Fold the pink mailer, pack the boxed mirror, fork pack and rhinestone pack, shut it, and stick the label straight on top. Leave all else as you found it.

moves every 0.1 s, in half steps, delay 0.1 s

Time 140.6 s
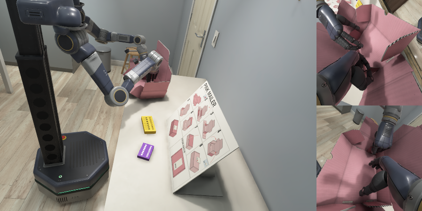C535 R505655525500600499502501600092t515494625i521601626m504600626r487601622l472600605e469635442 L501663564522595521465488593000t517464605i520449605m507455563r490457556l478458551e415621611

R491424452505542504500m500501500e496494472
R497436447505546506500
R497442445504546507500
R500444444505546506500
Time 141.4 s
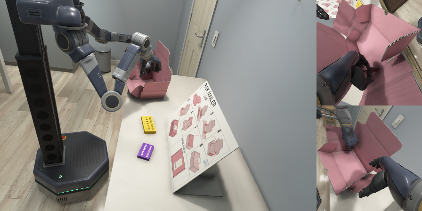C535 R503627501496599509566496575096t515491624i521601626m504603626r487603622l472602604e464635432 L501663564522595521465487593000t517464605i520449605m507455563r490457556l478458551e415621611

R503512418507546506500
R504516416507546506500e440530485
R503512432505538504500e453520489
R499506466501518502500
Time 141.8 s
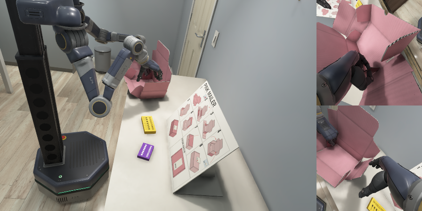C535 R503628483496599516588496547096t515491624i521601626m504603626r487603622l472602604e453641428 L501663564522595521465487593000t517464605i520449605m507455563r490457556l478458551e415621611

hold
hold
hold
hold
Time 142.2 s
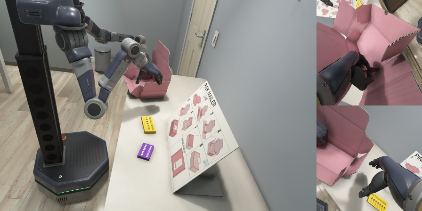C535 R503629478496598518592496539096t515491624i521601626m504603626r487603622l472602604e450643428 L501663564522595521465488593000t517464605i520449605m507455563r490457556l478458551e415621611

Re501504511
Re502512530
R501500502e500516544
Re499516546
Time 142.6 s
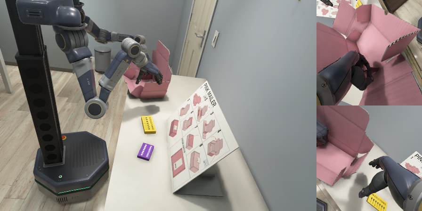C535 R503629478496598517592496540096t515491624i521601626m504603626r487603622l472602604e450644431 L501663564522595521465487593000t517464605i520449605m507455563r490457556l478458551e415621611

Re500514544
Re500512544
Re500510542
R498502499e497510541
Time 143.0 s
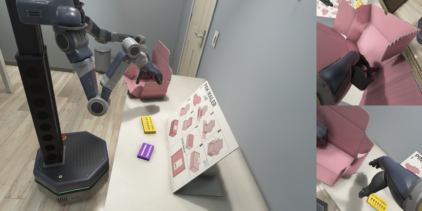C535 R504629478496598517592496540096t515491624i521601626m504603626r487603622l472602604e450647440 L501663564522595521465487593000t517464605i520449605m507455563r490457556l478458551e415621611

R494532498504504499500e453524534
R488570499511506499500
R479582502516510496500
R472574511517516492500
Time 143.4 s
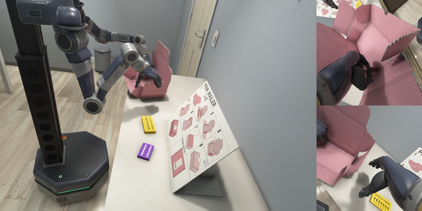C535 R502639478497597523593494537096t515491624i521601626m504603626r487603622l472602604e431654450 L501663564522595521465487593000t517464605i520449605m507455563r490457556l478458551e415621611

R468562518515522492500
R464554523515524490500
R464546529513520491500
R467542534512512495500
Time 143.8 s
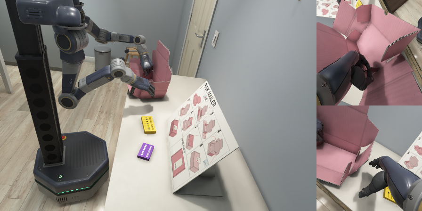C535 R496651482507594533596485522096t515491624i521601626m504603626r487603622l472602604e406653458 L501663564522595521465487593000t517464605i520449605m507455563r490457556l478458551e415621611

R474538540511506497500
R479534544508502500500
R483524543504512499500
R486516540499528498500e452476492
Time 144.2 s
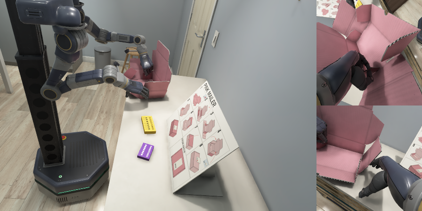C535 R490659491511591540597482515096t515491624i521601626m504603626r487603622l472602604e388647461 L501663564522595521465488593000t517464605i520449605m507455563r490457556l478458551e415621611

R499500531498524499500e488496484
R519488520499512502500e534520485
R532484513499506504500i500503499
R532482513497504503500
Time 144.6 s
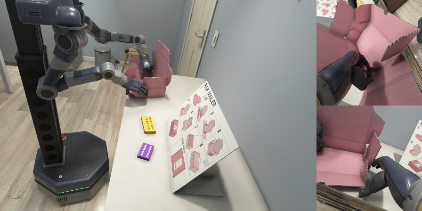C535 R492659497517591537598482499096t515491624i521601626m504603626r487603622l472602604e389648459 L501663564522595521465488593000t517464605i520449605m507455563r490457556l478458551e415621611

R531478515492502500500i501504499
R531478515488502497500
R528480519484500491500t501502501
R521482521479500486500t501503501
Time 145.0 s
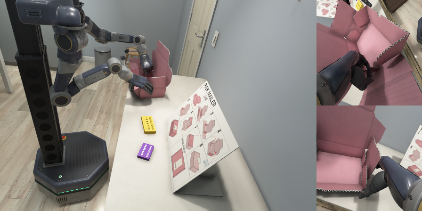C535 R498655500518593532598482498096t515489623i521604625m504603626r487603622l472602604e401652456 L501663564522595521465487593000t517464605i520449605m507455563r490457556l478458551e415621611

R519484522477500487500t501501501r500499500
R517488520476502491500t501511503i500493502m500497500r500495500l500496502
R511492514483502495500t501521504i500488503m500494500
Rt501518504i500490503
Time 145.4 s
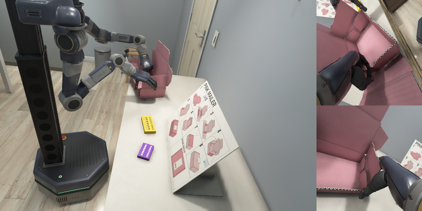C535 R502652503526595516596473501096t514490623i521603625m504602626r487601622l472601604e414654452 L501663564522595521465487593000t517464605i520449605m507455563r490457556l478458551e415621611

Rt501509502i501495501m500496500r500497500l500498501
Rt500501500m500499500r500496500l500497501
R499502502498498501500t500497500i501499500m500501500
R500500506491498495500t500495499l500498501
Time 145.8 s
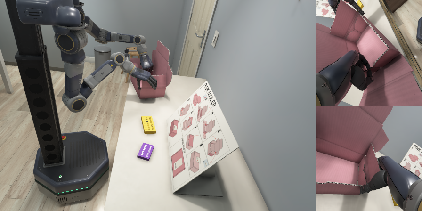C535 R503651503527595513596473501081t515501626i520597626m504596626r487596622l472596606e417654452 L501663564522595521465487593000t517464605i520449605m507455563r490457556l478458551e415621611

R499496510484496489500t500496499r500499500
R496494513482496484500i501500500
R494494515480498482500t501499500m500501500
R489494518481488478500t501500500i502501499
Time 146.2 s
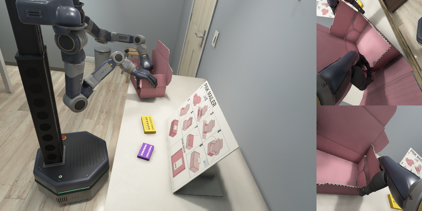C535 R503650504534594504594466505088t514494625i519597626m504598626r487594622l472595607e418654451 L501663565522595521465487593000t517464605i520449605m507455563r490457556l478458551e415621611

R486494519484474475500t501500500
R489496518487468482500 L494522498
R490500520484466491500 L496518499
R493504523479466500500 L498510499
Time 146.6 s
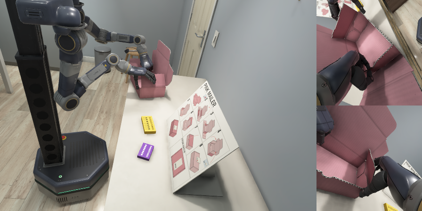C535 R501649508548587499585453526093t514492624i519600625m504598626r487594622l472595607e406653452 L501663564521595521465487593000t517464605i520449605m507455563r490457556l478458551e415621611

R498510522472468511500t501502501 L501502502
R502514521466476517500i502499501 L503498503
R501518519461486520500 L502494501
R500520513466492523500 Li504519484
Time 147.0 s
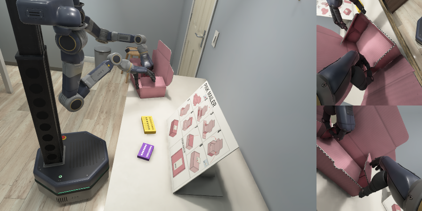C535 R501651511544589491580466549093t515491624i519601625m504598626r487594622l472595607e416655451 L501663565520596521465487593000t517464606i520450607m507455563r490457556l478458551e416620611

R503518505476496526500t500501500 L499496496
R502514499487498523500
R501512496496498520500
hold
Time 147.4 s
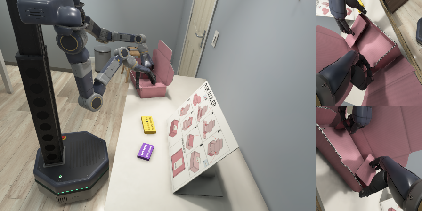C535 R501654513529592475582489557093t515492624i521599626m504599625r487594622l472595607e437653453 L502662565520596521465487593000t517464606i520450607m507455563r490457556l478458551e416620611

R499506496500500506500
hold
Rr500499500
hold
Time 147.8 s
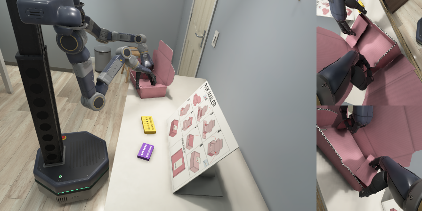C535 R501654513525594475582493557092t515492624i521599626m503600625r487594622l472595607e439652453 L501662565520596521465487593000t517464606i520450607m507455563r490457556l478458551e416620611

R499502489499486504500
R499500481496466507500
R498500472498452514500
R497498468502446523500
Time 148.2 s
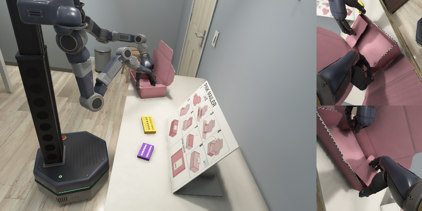C535 R501654511526594477574496567093t515492624i521599626m503600625r487593622l472595607e437653452 L501662565520596521466487593000t517464606i520450607m507455563r490457556l478458551e416620611

R503498470503440526500i500503499m501502500r500510500l500507496 L498500499
R512500472504434522500t500499500i500504499r500509500e550484473
R523500479505430520500r500508500
R520500487504452514500t500499500 Lt503479486i504517485
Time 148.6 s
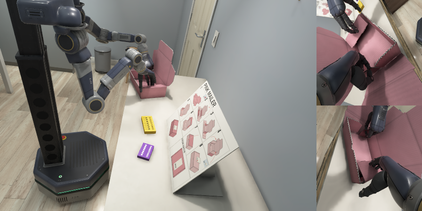C535 R503654506518598491530504595096t515492624i521602625m504604625r487602622l472601604e446650446 L501662565520596521466487593000t517464606i520450607m507455563r490457556l478458551e416620611

Rl500501500 Lt503477484i504519483
R501502498501498502500
Rm500499501
Lt503479487i504517486
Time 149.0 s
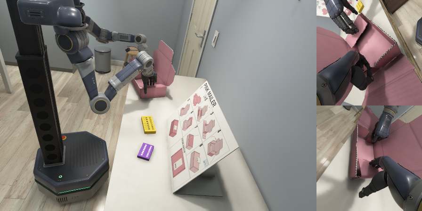C535 R505654505515599495515503599096t515491624i521603625m504604625r487604622l472603603e448649445 L501662565520596521466487593000t517464606i520450607m507455563r490457556l478458551e416620611

R501500498500498500500 L499500498500500500500t502483490i503514489m500499498r500499498l500499499
R507502496501486502500 Lt501487493i502511492
R514504496502472507500 L499500498502500501500t501490495i502509494
R525506499502458513500 Lm500500501
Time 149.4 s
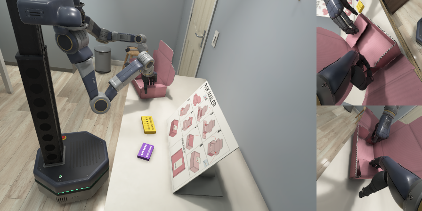C535 R505654505514599497510502599096t515491624i521603625m504603625r487604622l472602603e449648444 L501662565520596520466487593000t517464606i520450607m507454561r490457555l478457550e416620611

R533506501505448518500m500499500 Lr500500501l500501501
R532506503507448519500 Lt502488494i502510493
R525504507506454514500 Lt502489495i502509494
R513502504502474507500m499499500 Lt502487493i502511492
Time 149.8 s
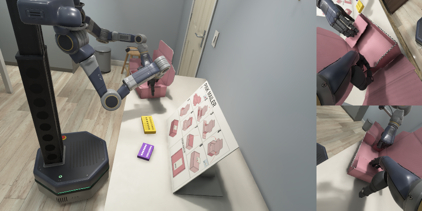C535 R512655506501600505470496595096t515491624i521603625m504603625r487604622l472602604e467638444 L502662564520596521466487593000t517464606i520450607m507454562r490457555l477458550e417620611

R504500501499492502500 Lt502484491i503513490l501500500
Lt502482489i503515488
Lt503480487i504516486
R498502499t500505500i500494500m500495500r500496500l500497501 Lt503481488i504516487
